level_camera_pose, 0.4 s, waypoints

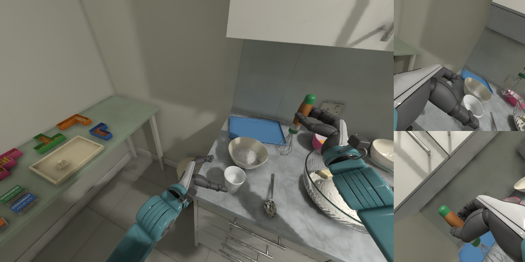R 308 260 374, -50 0 87, 86 -5 50, 22, tips 16 33 123, 20 70 126, 4 70 126. L 62 424 287, 89 37 26, 28 1 -96, 96, tips 15 12 123, 21 -106 124, 4 -106 125. Base. Head 12 41. Camera 558, 0 66 76, 100 0 0
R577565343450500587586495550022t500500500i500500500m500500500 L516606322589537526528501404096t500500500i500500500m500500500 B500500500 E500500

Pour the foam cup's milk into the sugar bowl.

R577565343449500586586495551009t503526489i500483496m500490497 L519612323589537526528501404083t500490501i500511501m500512500
